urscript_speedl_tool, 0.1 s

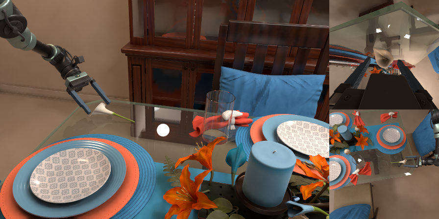R -229 465 827, 66 57 -49, 59 0 81, 80. Camera 1262, 1 50 87, 100 -2 0

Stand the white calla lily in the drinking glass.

speedl(in_tool([0.003, -0.003, 0.019, 0.00, 0.00, 0.00]), a=5)
rq_move(0)
